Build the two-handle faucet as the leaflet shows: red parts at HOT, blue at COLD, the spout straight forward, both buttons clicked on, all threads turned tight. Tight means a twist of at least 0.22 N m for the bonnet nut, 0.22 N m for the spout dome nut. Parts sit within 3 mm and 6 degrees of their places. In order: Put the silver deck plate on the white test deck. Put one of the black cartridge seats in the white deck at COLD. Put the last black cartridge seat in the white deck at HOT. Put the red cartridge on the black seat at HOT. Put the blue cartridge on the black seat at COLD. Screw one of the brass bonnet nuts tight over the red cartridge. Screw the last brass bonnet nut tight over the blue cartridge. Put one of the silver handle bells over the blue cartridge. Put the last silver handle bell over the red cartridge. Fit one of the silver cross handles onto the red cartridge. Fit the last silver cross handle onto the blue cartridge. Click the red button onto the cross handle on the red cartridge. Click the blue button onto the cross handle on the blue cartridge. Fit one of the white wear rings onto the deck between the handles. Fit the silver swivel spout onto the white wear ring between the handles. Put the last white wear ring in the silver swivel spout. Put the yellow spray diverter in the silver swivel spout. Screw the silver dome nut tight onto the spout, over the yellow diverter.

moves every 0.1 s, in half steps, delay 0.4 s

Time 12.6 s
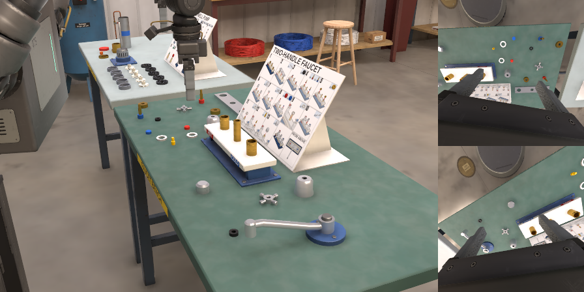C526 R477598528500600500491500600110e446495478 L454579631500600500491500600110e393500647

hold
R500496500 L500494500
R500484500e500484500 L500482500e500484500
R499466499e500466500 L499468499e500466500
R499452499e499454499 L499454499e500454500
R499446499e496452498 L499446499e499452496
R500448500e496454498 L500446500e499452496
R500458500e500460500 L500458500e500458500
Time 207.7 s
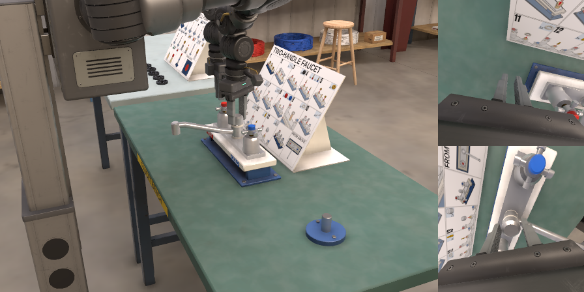C526 R508637575500600500448500415043e526535526 L496639635500600500535500406015e459538670

R500502500500378500500e501504499
R501498501500380500500e501500499
R500500500500378500500e501502499
R499500499500378500500e500498500
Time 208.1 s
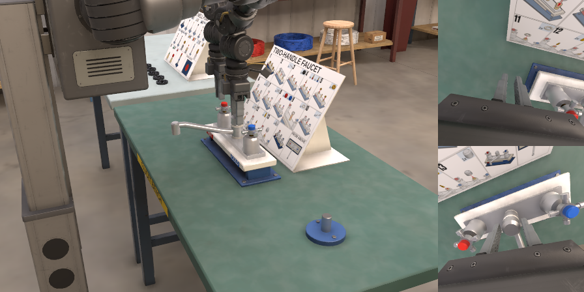C526 R508637575500600500534500406043e525532527 L496639635500600500535500406015e459537670

R499500499500380500500e501500499
R500500500500380500500e501500499
R500500500500380500500e500498500
R500498500500378500500e500498500
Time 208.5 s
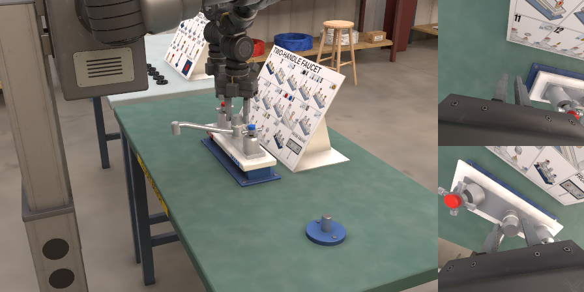C526 R508637575500600500595500468043e525533527 L496639635500600500535500406015e459538670

R500500500500378500500e501500499
R500500500500378500500e501500499
R499500499500388500460
R499500499500428500460
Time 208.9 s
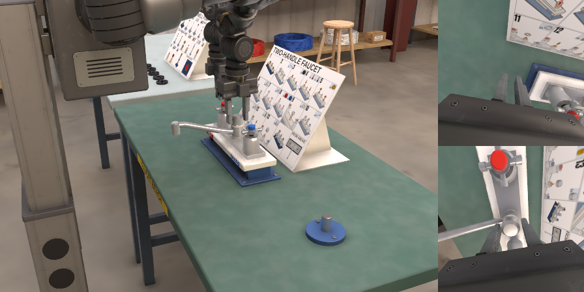C526 R508637575500600500585500553043e525532527 L496639635500600500535500406015e459538670

R500500500500472500460
hold
R501500499500502500490
R501500499500502500490
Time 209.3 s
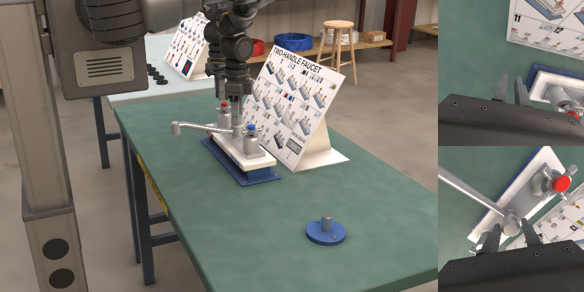C526 R508637575500600500517500598043e524531528 L496639635500600500535500406015e459538670

R501500499500500500490
hold
hold
hold
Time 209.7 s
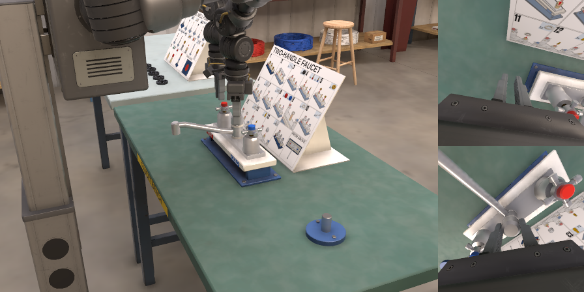C526 R508637575500600500512500599035e524531528 L496639635500600500535500406015e459538670

hold
R501500499500548500500
R501500499500594500500
R501500499500614500500
R501500499500616500500
R501500499500616500500
R501500499500616500500
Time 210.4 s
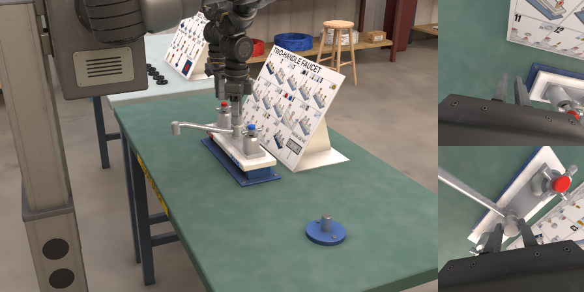C526 R508637575500600500534500594035e525532528 L496639635500600500535500406015e459538670

R501500499500614500500
R501500499500614500500
R501500499500616500500e501512499
R501500499500614500500
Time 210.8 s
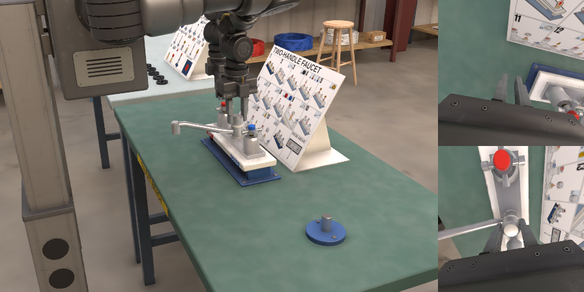C526 R508637575500600500593500536035e527539525 L496639635500600500535500406015e459538670

R500500500500616500500e500500497
R500500500500616500500e500498497
R500500500500616500500e499492501
R500500500500616500500
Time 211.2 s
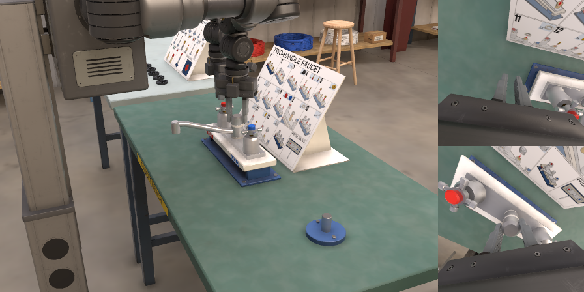C526 R508637575500600500589500454035e528544523 L496639635500600500535500406015e459537670

R500500500500614500500e500500500
R500500500500616500500e500498500
R500500500500616500500e500496500
R500500500500614500500e500500500
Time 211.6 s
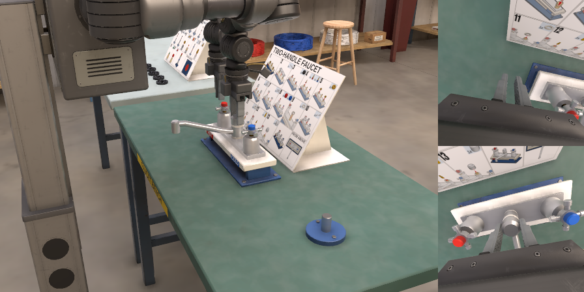C526 R508637575500600500524500403035e528544523 L496639635500600500535500406015e459538670

R500500500500614500500e500498500
R500500500500614500500e500502500
R500500500500616500500e500496497
R500500500500614500500
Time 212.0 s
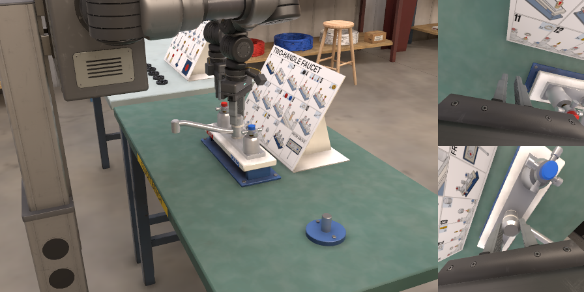C526 R508637575500600500443500418035e528544523 L496639635500600500535500406015e459538670

R500500500500616500500e500500500
R500500500500610500500e500500500
R500500500500572500500
hold
